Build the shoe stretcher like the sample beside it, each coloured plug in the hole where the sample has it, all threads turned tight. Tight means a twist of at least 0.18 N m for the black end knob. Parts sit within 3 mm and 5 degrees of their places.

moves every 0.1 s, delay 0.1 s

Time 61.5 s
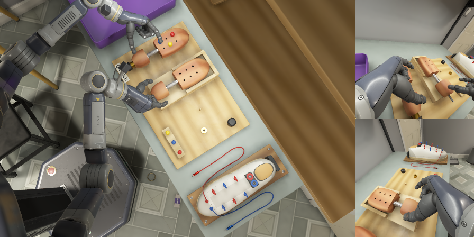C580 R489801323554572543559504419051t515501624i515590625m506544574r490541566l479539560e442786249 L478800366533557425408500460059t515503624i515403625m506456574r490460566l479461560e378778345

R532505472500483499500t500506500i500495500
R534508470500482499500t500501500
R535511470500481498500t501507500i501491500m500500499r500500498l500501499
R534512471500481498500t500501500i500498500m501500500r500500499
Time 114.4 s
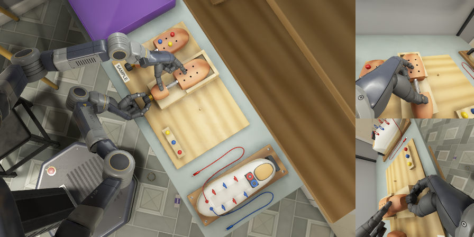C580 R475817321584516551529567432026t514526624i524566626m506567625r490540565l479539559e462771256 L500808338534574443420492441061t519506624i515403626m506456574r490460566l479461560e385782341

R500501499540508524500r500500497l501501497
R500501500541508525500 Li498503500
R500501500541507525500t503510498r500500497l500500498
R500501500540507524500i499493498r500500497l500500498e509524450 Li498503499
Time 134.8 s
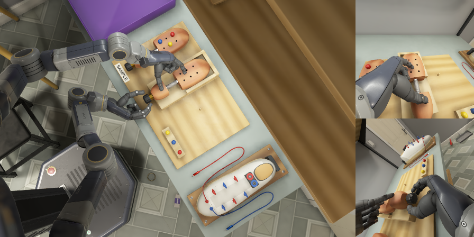C580 R475817321585515551550512414037t515521624i524573625m506572625r490540566l478539559e447769263 L500808338534574442420491441061t519505624i515403625m506456574r490460566l479461560e385781341

R501500500494499497500
hold
R502501500
hold
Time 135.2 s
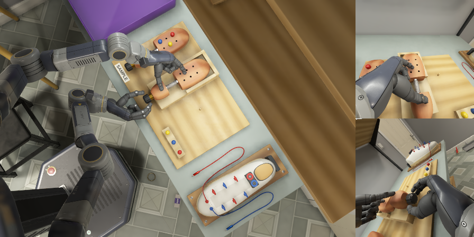C580 R475817321585516551551503414037t515521624i524573625m506572625r490540566l478539559e444770263 L500808338534574443420492441061t519505624i515403626m506456574r490460566l479461560e385781341

R501501500
hold
hold
hold
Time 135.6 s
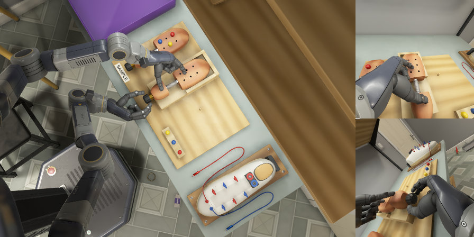C580 R475817321585515551551503414037t515521624i524573625m506572625r490540566l478539559e444770263 L500808338534574443420492441061t519505624i515403626m506456574r490460566l479461560e385781341

R501501500501500501500 Li499501500
R501501500505501503500t500508500i500491500m500492500
R502500500509502505500t500511500i500488500m500489500
R502500500517504510500t500511500i500489500m500489500e517492501
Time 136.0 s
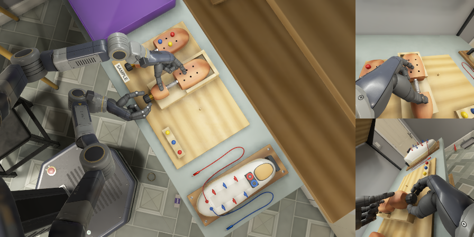C580 R475817321585515551550509414029t515524624i524568625m507568625r490540566l478539559e445770263 L500808338534574443420492441061t519505624i515403626m506456574r490460566l479461560e385781341

R501500500524505515500t500499500i499499500m500501500 Lt474480497
R501501501528505517500t502504499i499498499m500500499
R502501501531506518500t503509497i498496498m499497497r500500497l501501498
R501501500532506519500t503510498m499495498
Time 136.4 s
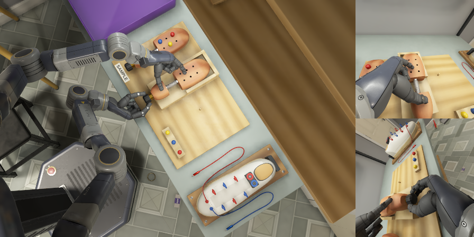C580 R476817321585515550537550422026t514526624i524566626m507567625r490540566l478539559e455768261 L500808338534574443420491441061t519505624i515403626m506456574r490460566l479461560e385781341

R501501500533506520500t502510498i499493498m500494498r500500497l501501497 Lt474479498i498501499
R501501500534506521500r500500497
R501500500535506521500l500500498
R501500500537507521500r500500497l500500498
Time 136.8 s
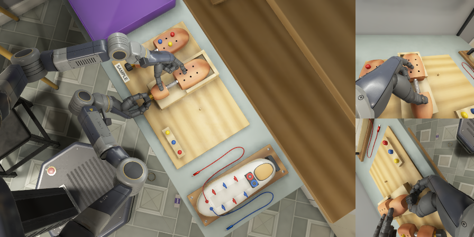C580 R476817321585516551509590457024t514526624i524565626m507566625r490540562l479540556e469770252 L500808338534574443420491441061t519506624i515402625m506456574r490460566l479461560e385781341

R500501500538507522500e521517461 Lt475478498
R500500500537507522500t503510498r500501497l500501498 Li499502501
R501500500536507522500
R501500500534506521500
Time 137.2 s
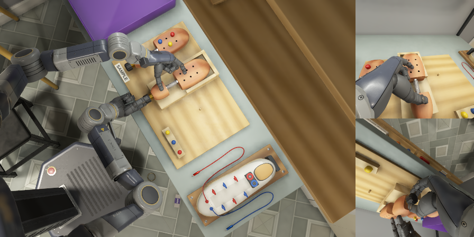C580 R476817321585515550475596513024t514527624i524566626m507566625r490540559l478541553e479778235 L500808338534574443420491441061t519506624i515403625m506456574r490460566l479461560e385781341

R500500500532505519500t503509498m499494498r500501498l500501498 Lt475477498
R500501501530505518500
R500501501529505517500
R500500501526504515500m500495499r500501499
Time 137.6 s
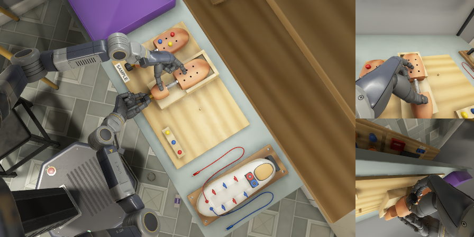C580 R476817321585516550454567558024t516527624i524566626m506565625r490541557l478542551e476789215 L500808338534574443420492441061t519505624i515403625m506456574r490460566l479461560e385781341

R500500501522504513500
R500501501516503509500 Lt475478498
R501501500509501505500 Lt474478498
R501501500504500502500 Lt474479498
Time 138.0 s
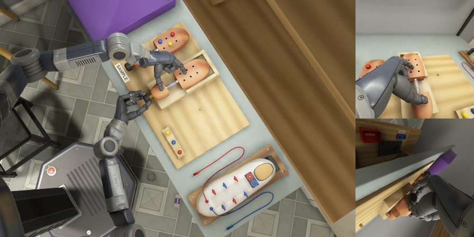C580 R476817321585515550448539576024t516526624i525566626m506565625r490542556l478542551e465797203 L500808338534574443420492441061t519505624i515403625m506456574r490460566l479461560e385781341

hold
hold
Lt474480498
Rt500508498i499494498m500497499r499501500
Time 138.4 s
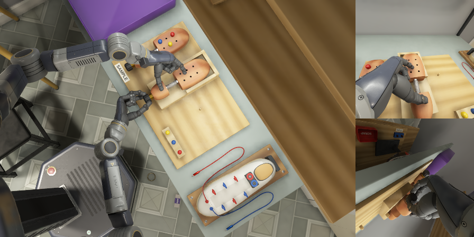C580 R476817321585515551448537577024t516526624i525566626m506565625r490542556l478542551e464798201 L500808338534574443420492441061t519505624i515403625m506456574r490460566l479461560e385781341

R500500501497500499500t500503499i499497499m500499499r500501500
R500500501493499497500t500499500i500501500m500501500r500499500
R500501500487498493500t500498500i500502500m500502500r500499500 Lt474481498
R500501500481497489500t500497500i500503500m500503500
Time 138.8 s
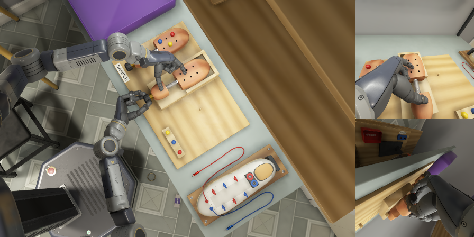C580 R476817321585515550449545573026t517525624i525567626m506565625r490542556l478542551e466797203 L500808338534574443420492441061t519506624i515403625m506456574r490460566l479461560e385781341

R501501500476496486500t500496500i500504500m500504500
R501501500473495485500t499496500i500505500m500506500r500500503l501498502e525476537
R501501501470495483500t499498500r500499504l500499502
R501501501468494482500r500499507l500498506
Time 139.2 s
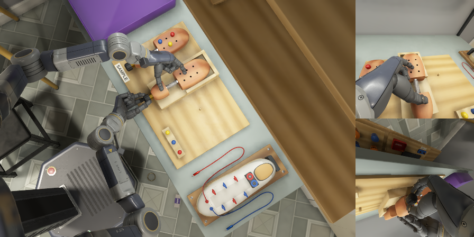C580 R476817321585515550459578547036t516521624i525572626m506571625r490542558l478541552e477788216 L500808338534574443420492441061t519506624i515403625m506456574r490460566l479461560e385781341

R501501501466494481500i499500499l500500504
R501501500464494479500r500499504l500500502 Li499501500
R500501500463494479500i499500500r500500502l500500502
R501501500463494479500r500500502
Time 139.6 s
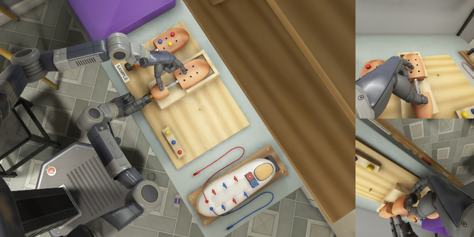C580 R476817321585515551486599495037t516520624i524573625m506573625r490540564l478540556e479777236 L500808338534574443420492441061t519506624i515403625m506456574r490460566l479461560e385781341

R501501500463494479500r500500502 Li498500500
R501501500464494479500l501500501
R501501500465494480500
R501501500466494481500l501500501
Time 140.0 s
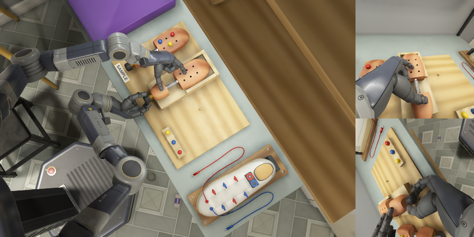C580 R476817321585515550519580444038t516520624i523573625m506573625r490540566l478540558e469770253 L500808338534574443420492441061t519506624i515403626m506456574r490460566l479461560e385781341

R502501500468494482500l500499501
R502501500469494482500
R501501500471495483500
R501501500473496485500
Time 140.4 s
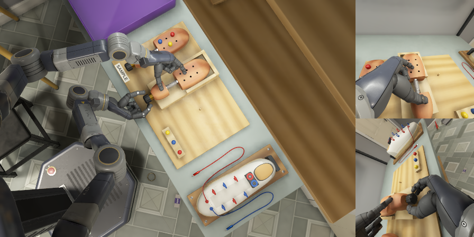C580 R476817321585515551543536417038t516520624i523573625m506573625r490540566l478539559e455768261 L500808338534574443420492441061t519506624i515403626m506456574r490460566l479461560e385781341

R501501500479497488500
R501501500487497492500
R501501500493498496500
hold
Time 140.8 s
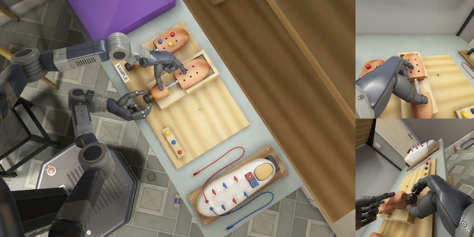C580 R476817321585515551550505414038t516520624i523573625m506573625r490540566l478539560e444770263 L500808338534574443420492441061t519505624i515403626m506456574r490460566l479461560e385781341

hold
R502500500505501503500t499502500i500497500m500498500
R502500500510502506500t499510500i500489500m500490500
R502501500517503511500t500511500i500488500m500489500
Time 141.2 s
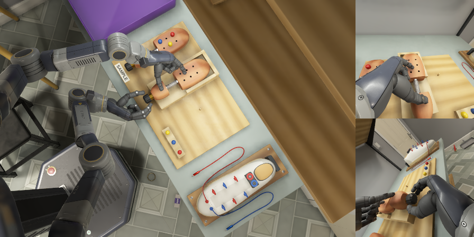C580 R476817321585515550549509414035t515522624i523571625m506571625r490540566l478539560e445770263 L500808338534574443420492441061t519505624i515403626m506456574r490460566l479461560e385781341

R501501500524504515500t500511500i500492500m500490500e526492498
R501501501528505517500t501502499i500499499m500501499
R501501501530506518500t502507498i499497498m500499498r500500498l501500499 Li499500500
R501501501531506519500t503510497i499495498m500497498r500500497l501500497
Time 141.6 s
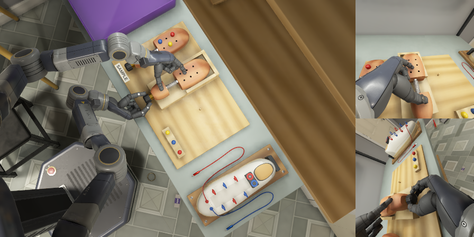C580 R476817321585515550537550422026t514526625i524566626m506567626r490540566l478539560e455767262 L500808338534574443420492441061t519505624i515403626m506456574r490460566l479461560e385781341

R501501501533506519500m500495498
R501501500534506520500i499493498m500494498r500500497l501500497
R501501500535506521500r500500497l501501497
R501500500536507522500r500500497e527514466
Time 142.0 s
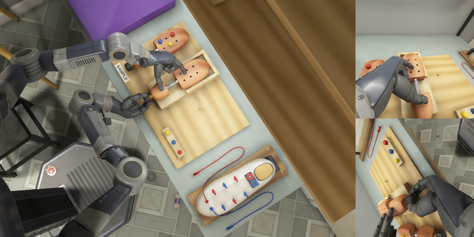C580 R476817321585515551510590457025t515527624i524566626m507567625r490540562l479539556e469769253 L500808338534574443420492441061t519505624i515403626m506456574r490460566l479461560e385781341

R501500500537507522500
R501501500537507522500r500500497l500500498 Li498499499
R501501500536507522500
R500500500534506521500
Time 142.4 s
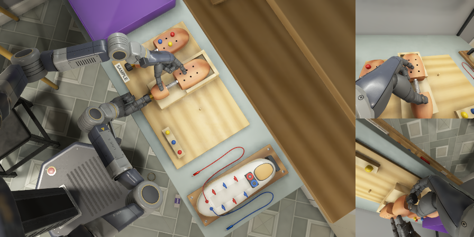C580 R476817321585515550475596512024t513527624i524566626m507567625r491540559l479540553e479777235 L500808338534574443420492441061t519505624i515403625m506456574r490460566l479461560e385782341

R500500501533506519500t504509498r499501498l500501499
R500500501531506518500
R500500501529505517500
R500500501526504515500t506509498i498492498m499494498r500501499l500501499
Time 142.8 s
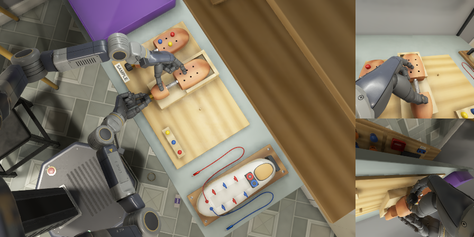C580 R476817321585516550454568557024t513528624i525566626m507567625r490540557l479541552e477788216 L500808338534574443420492441061t519505624i515403625m506456574r490460566l479461560e385782341

R500500501523503513500
R500501501516502510500 Li499500500
R500502500509501506500t508509498m500497499r500502499e488506489
R501502500505501503500
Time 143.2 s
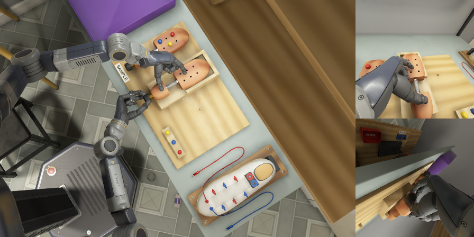C580 R476816321585516550448540575023t512528624i525566626m506564624r490541556l478542551e467796204 L500808338534574443420492441061t519505624i515403625m506456574r490460566l479461560e385782341

hold
hold
R501502500495499498500t507507499i498493499m500498500
R501502500490498495500t502502500i499498500m500499500
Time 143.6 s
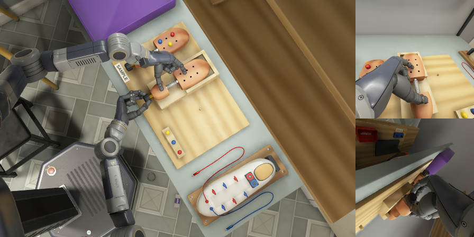C580 R476816321585515550448538576023t512528624i525566626m506564624r490543556l478542551e466797202 L500808338534574443420492441061t519505624i515403625m506456574r490460566l479461560e385781341

R500502500483497490500t500499500i500501500m500501500
R501502500476496486500t500498500i500502500m500502500
R501502501470495483500t500497500i501503500m500504500
R501501501466494481500t500496500i500504500m500504500
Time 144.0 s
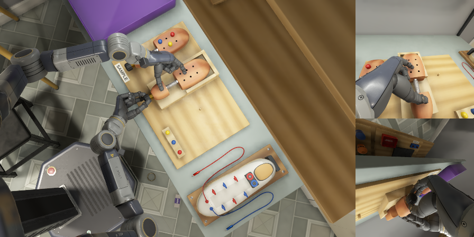C580 R476817321585515550454567558027t512525624i525568626m506566625r490543556l478542551e475791211 L500808338534574443420492441061t519505624i515403625m506456574r490460566l479461560e385781341

R501500501464493479500t502495500i500505499m500506500r500498504l500500503
R501500501464494479500t502497500i499503499r500499504l500499503
R500500501471495484500t502499500r500498507l501498506
R500500500481497490500t502500500
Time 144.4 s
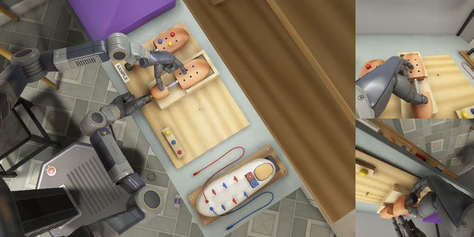C580 R476817321585515551477597510037t513521624i524573625m506572625r490541559l478541554e480779232 L500808338534574443420492441061t519505624i515403625m506456574r490460566l479461560e385781341

R501501499490499495500r500500504l500500503 Li499500500
Rr500500502l500500502
Rr500500502
R501501501
Rt500503500i500496500m500497500l500499501
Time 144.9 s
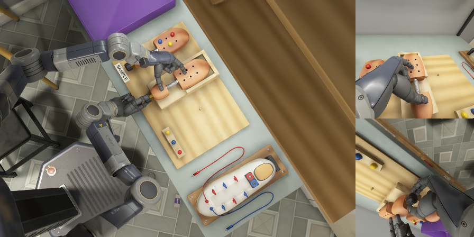C580 R476817321585516550484599496037t515521624i524573625m506573625r490541565l479540559e478775239 L500808338534574443420492441061t519505624i515403625m506456574r490460566l479461560e385781341

Rt500511500i500489500m500489500r500500501
Ri500488500m500489500
Rt500510500i500493500m500490500
Rt501506498i499496498m500498498r500500499
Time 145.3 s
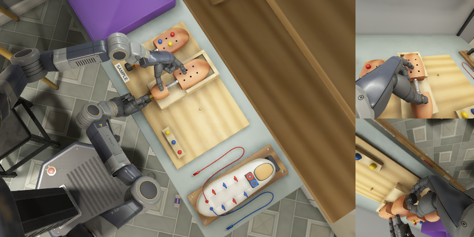C580 R476817321585516550484599497025t515526625i525567626m506566626r490540566l478539559e478775239 L500808338534574443420492441061t519505624i515403625m506456574r490460566l479461560e385781341

Rt502516495i498492497m500495496r500500497l501501498
R502500500501500500500t503524491i497488495m500491494l501501497
R501501500504500502500t502523492r500500497
R501502500507501505500t502523492i498485496m500487496r500500497l501500498
R501501500513502509500r500500497l500500498
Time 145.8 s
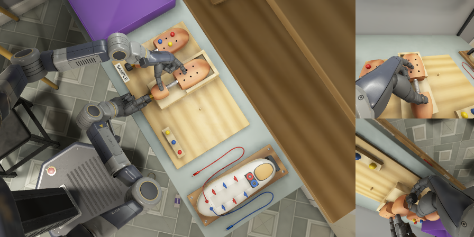C580 R476817321585515550483599500023t515528624i524567625m506566624r490540563l479540557e479776237 L500808338534574443420492441061t519505624i515403625m506456574r490460566l479461560e385781341

R501501500519503512500t504524492m499488496r500500497l500500498
R501501500522504513500 Li498500500
R501501501522504513500t508524492i497488496m499487495r500501497l500501498e501514471
R501501501523504514500
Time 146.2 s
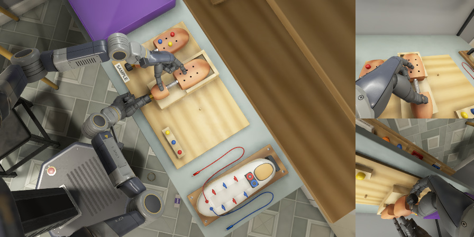C580 R476817321585515550468591526022t509528623i525565625m506566625r490540560l479540554e480781227 L500808338534574443420492441061t519505624i515403625m506456574r490460566l479461560e385781341

R501501501523504514500t512524492l500501498
R501501501523504514500t513524492r499501498l500501498
R501501501523504513500
R501500501522504513500t514525492
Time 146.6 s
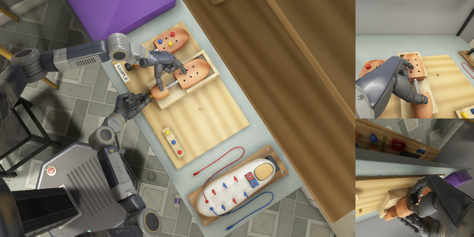C580 R476817321585516551454569556022t508528623i524564625m507566625r490541557l478541552e477789214 L500808338534574443420492441061t519505624i515403626m506456574r490460566l479461560e385782341

R501500501521504512500
R501501501516503509500t516525491r500501499
R501502500510502506500
Rt517524492i497487496m499488495
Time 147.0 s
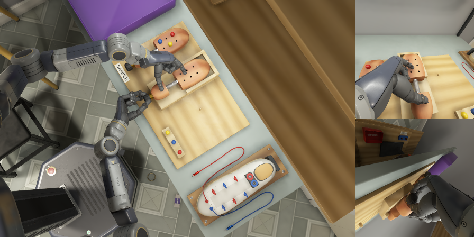C580 R476817321585515551448541575021t508529623i525565625m507565625r490542556l478541551e467796203 L500808337535574443420492441061t519505624i515403626m506456574r490460566l479461560e385782341

hold
Rt518524492
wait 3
Rt519524491i497486495
hold
hold
R501501501500500500500
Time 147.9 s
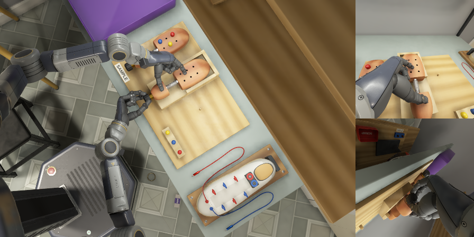C580 R476817321585515551448538576021t509529623i525565625m506564625r490543556l478542551e465797202 L500808337535574443420492441061t519505624i515403626m506456574r490460566l479461560e385782341

hold
hold
hold
R501501501500500500500
hold
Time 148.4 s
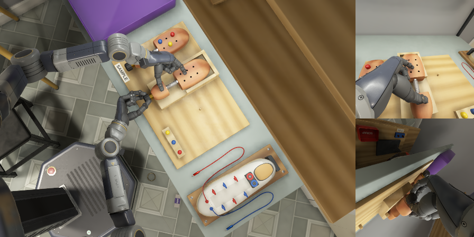C580 R476817321585514551448539576021t510529623i525565625m506564625r490543556l478542551e466797202 L500808337535574443420492441061t519505624i515403626m506456574r490460566l479461560e385782341

Ri496485495
hold
Rt513517495i497489497m499493497 Li499500499
Rt504505499i499497499m500498499
Rt500499500i501501500m500501500
Rt501498500i500502500m501502500
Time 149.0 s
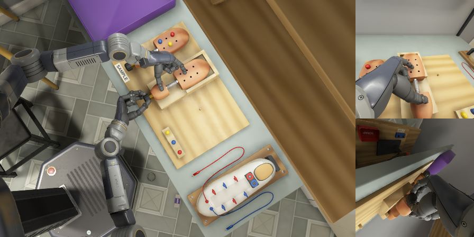C580 R476817321585514551448539576022t509528623i525566625m506564625r490543556l478542551e466797202 L500808338534574443420492441061t519505624i515402625m506456574r490460566l479461560e385782341

Rt502497500i500503500m500503500
Rt502495500i500504500m500504500r500500501
Rt504489501i500510500m500510501r500497503l500499504 Li498500501
Rt504491501i499507500r500498506l500499503
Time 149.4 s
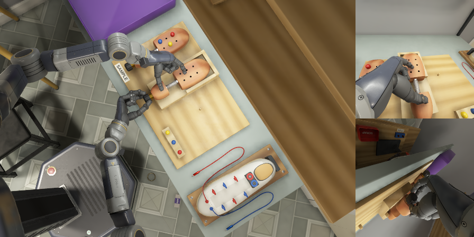C580 R476817321585514551448538576031t510524623i525570625m506569625r490542556l478541551e466797202 L500808338534574443420491441061t519505624i515402625m506456574r490460566l479461560e385781341

Rt503495501m500506500r500499504l501498506
Rt502499500r500500506l501499504 Li499500500
Rl500500503
Rr500500504l500500502 Li499500499
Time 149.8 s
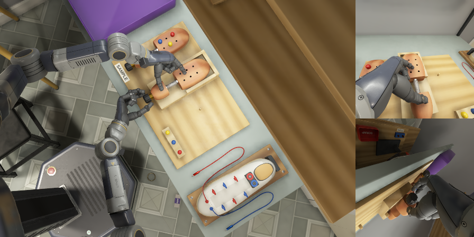C580 R476817321585514551448538576044t514517624i524576625m506576625r490540563l479539557e466797202 L500808338534574443420492441061t519505624i515403626m506456574r490460566l479461560e385781341

hold
hold
Rl501500501
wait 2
R497501498500500501500t500495500i500505500m500505500 L499515499
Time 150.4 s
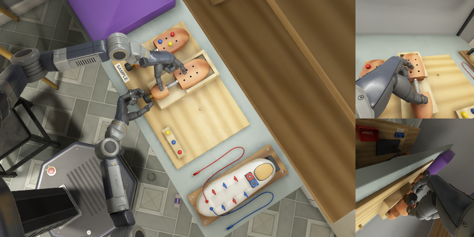C580 R476817321585514551448538576044t515517624i524576625m506576625r490540566l479539559e466797202 L500808338534574443420492441061t519505624i515402625m506456574r490460566l479461560e385781341

R492501494501501502500m500506500 L499511499
R486498491501501502500 L500504499503500499500t474482498
R482495490 L500497500
R484495491 L498488502502501498500i501500501
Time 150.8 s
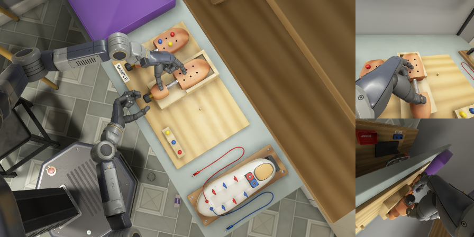C580 R472816318585516551448536577054t514513624i524581625m506582625r490540566l479539559e463799200 L500807337533575443420490441059t512503624i514403625m506456574r490460566l479461560e385781341

R489497494 L496482505501501497500t484485498i501500500
R494498497 L493480509499502496500t496494499i501500500
L489480512498503496500t514510502e491495506
L484485518497504495500t517514502e488496505
